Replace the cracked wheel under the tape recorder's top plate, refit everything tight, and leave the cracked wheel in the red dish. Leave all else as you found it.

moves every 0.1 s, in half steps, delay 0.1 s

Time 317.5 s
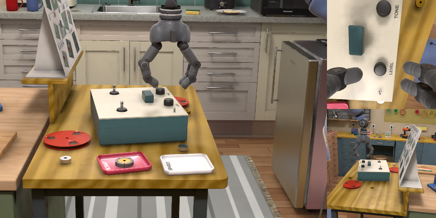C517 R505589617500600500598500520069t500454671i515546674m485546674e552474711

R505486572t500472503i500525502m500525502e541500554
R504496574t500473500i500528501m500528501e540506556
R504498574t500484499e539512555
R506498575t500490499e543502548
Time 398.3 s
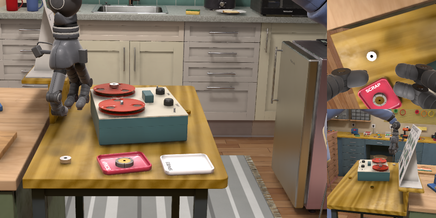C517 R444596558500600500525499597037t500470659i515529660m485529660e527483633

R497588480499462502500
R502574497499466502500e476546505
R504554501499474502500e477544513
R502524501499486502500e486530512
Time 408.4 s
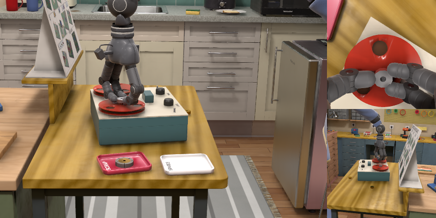C517 R473600599500600499445500583014t500480658i515517660m485516659e542466676

R498498496500608500500
R497498498500608500500
R497498498500606500500
R498498499500606500500
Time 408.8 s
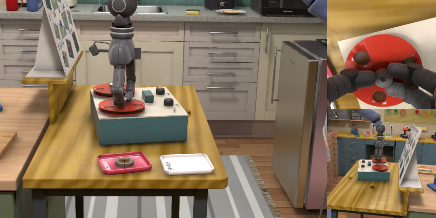C517 R473600599499600500519500598014t500480658i515517660m485516660e538473681

R497498500501606498500e480536513
R497498500501606498500
R497498500502604501500
R499498502502602501500
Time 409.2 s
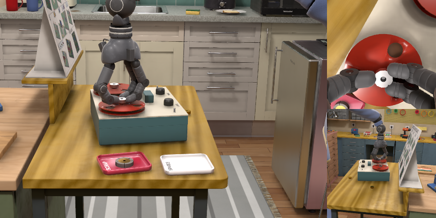C517 R473600599500600500582500558014t500481658i515517660m485516660e534481685

R499498502500602500500e486532512
R499498502500602500500
R500496503500602500500
R502498501500602500500
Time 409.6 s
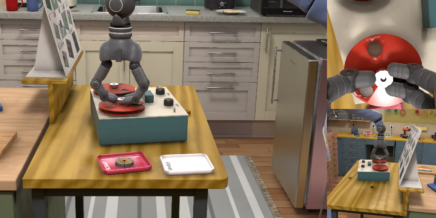C517 R472600600500600500599500488014t500481658i515517660m485516660e532487688

R502498501500602500500e488530509
R502498501501602498500
R503498500500600500500
R503498500500600500500
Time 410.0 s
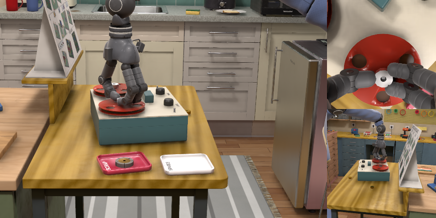C517 R472600600500600500565500424014t500481658i515517660m485516660e529493691

R503498500500598500500e492520507
R503496500501594498500e502490494
R504496498502592501500e504488495
R504496498502596501500
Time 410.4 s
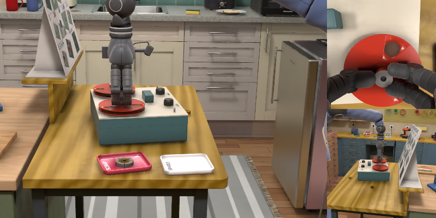C517 R473600600501600500500500400014t500481658i515518660m485516660e529496692

R504498498500598500500e494518505
R504498498500596500500e501494498
R504496498500592500500e503492500
R504496495500592500500
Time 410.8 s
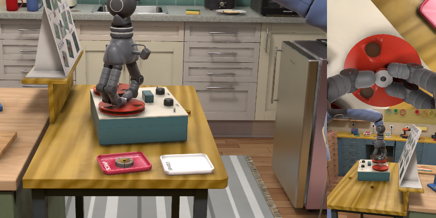C517 R473600600500600500436500423014t500481658i515518660m485516660e529496692

R502498497500598500500e491526505
R502498497500586500500
R502496497500548500500
hold
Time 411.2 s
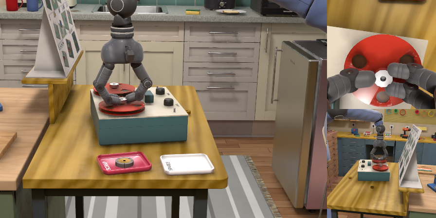C517 R474600600500600500402500479014t500480658i515517660m485516660e528499693

hold
R502498497500498500500t500505497i500495498m500495497e502490497
R502498497500494500500t500502499i500498499m500498499e506480492
R502496497502492501500t500499500i500501500m500501500e508478493
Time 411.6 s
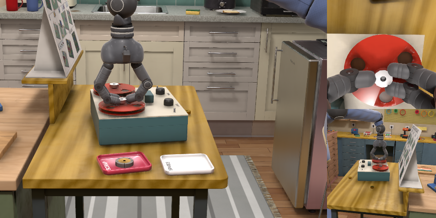C517 R474600600500600499401500485014t500480658i515517660m485516660e528499693

R501496498500486500500t500498500i500502500m500502500e508480493
R501496498500456500500t500497500i500503500m500503500
R501498498500420500500t500496500i500504500m500504500e509476492
R500496500500402500500t500495500i500505500m500507500
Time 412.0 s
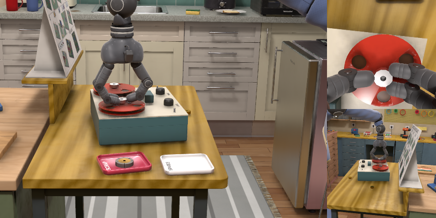C517 R474600600501600500405500469019t500478659i515520660m485518660e530494692

R500496500500398500500t500497500i500503500m500506500e511472489
R500498500500398500500t500499500m500503500
R500498500500398500500e510472487
R500498497500398500500
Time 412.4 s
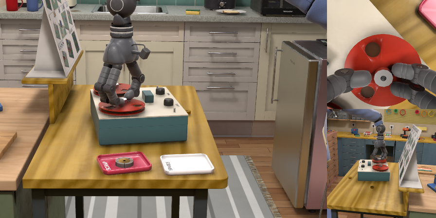C517 R473600600500600500449500414028t500474659i515524661m485525660e532487689

R500496497500398500500e511472483
R500498497500400500500
R500496497500404500500
R500498497500410500500
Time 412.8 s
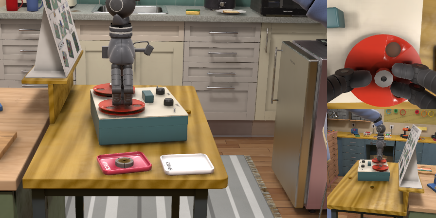C517 R473600600501600500520500402028t500474659i515524661m485525660e535481686

R500498497500408500500
R500498497500402500500
R501498496500398500500
R501498496500396500500
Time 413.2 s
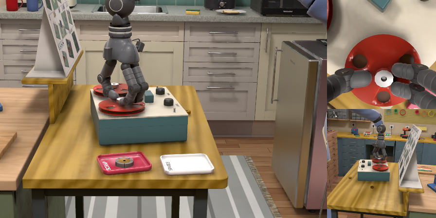C517 R472600600500600500578500437028t500474659i515524661m485525660e537476682

R501496496500396500500e515468474
R501496496500394500500
R501496496500394500500e518466471
R502498494500394500500
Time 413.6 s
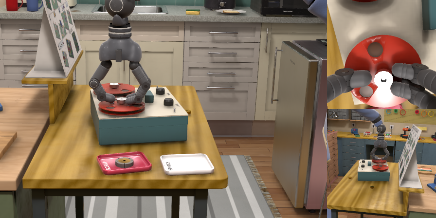C517 R472600600500600501600500508028t500474659i515524661m485525660e540469677

R504498495500394500500
R504498495498394499500e518470471
R504498495498394499500
R504498498499394502500
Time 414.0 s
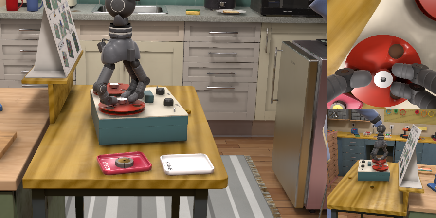C517 R472600599500600501566500575028t500474659i515524661m485525660e544462670

R504498498499394502500e518472466
R504496498500394500500
R504496498500392500500
R504498498500392500500
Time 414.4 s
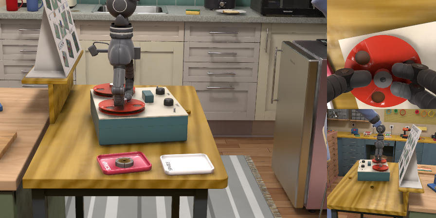C517 R473600599500600500495500600028t500474659i515524661m485525660e549455662

R504500501498390499500e520476457
R504498501500390500500
R504498501500394500500
R504498498500428500500
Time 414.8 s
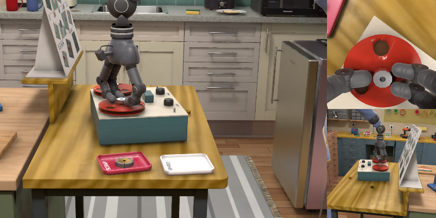C517 R473601599500600500425500566028t500474659i515524661m485525660e554449653

hold
hold
R500498500500500500500
hold
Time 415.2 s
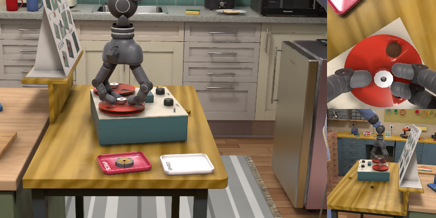C517 R474601599500600500408500539028t500474659i515524661m485525660e555448649

hold
R501498496500504500500t500505500i500496500m500496500
R502498497500506500500t500506500i500494500m500495500e487512517
R502498497500508500500m500495500e485516526
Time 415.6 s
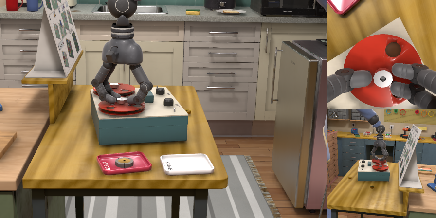C517 R473601599500600500408500540026t500475659i515523661m485524660e555448650

R501498498500508500500t500499500i500494500m500495500e485516526
R501498498500508500500i500500499m500495500e485516523
R501498496500514500500m500495500e483518525
R501498496502548501500i500498499m500499500
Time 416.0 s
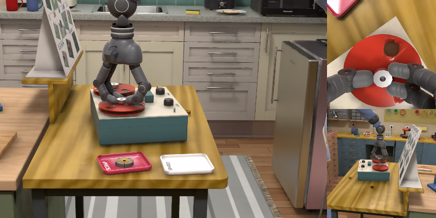C517 R473601599500600499411500545019t500477659i515519661m485518660e553450655

R501498496502584501500t500503498i500495498m500498498
R502498494500604500500t500506497i500493498m500496497
R501498496500608500500t500508496i500493497m500494496
R501498496500608500500t500507497m500494497
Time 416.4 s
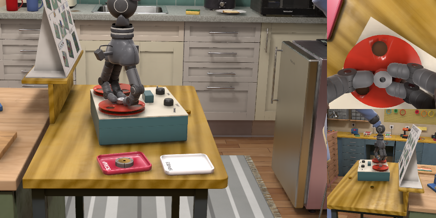C517 R473601599500600500444500583016t500478658i515517660m485517660e549455663

R499496494502608501500i500493497m500494497
R498496496500608500500e474536528
R498496496500608500500
R500496497500610500500
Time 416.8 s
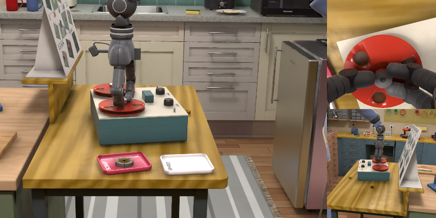C517 R473601599500600500519500598015t500480658i515516659m485517660e544462671

R498498499501610498500
R498496499501608498500e477538520
R498496499503604500500
R498496499502604501500
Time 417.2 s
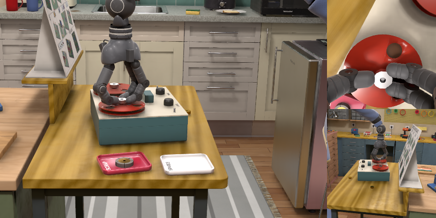C517 R472601599500600500583500556014t500480658i515516659m485517660e540470677

R498496499502604501500e480538523
R500496500500604500500
R500496500500604500500e481534518
R500496500500602500500
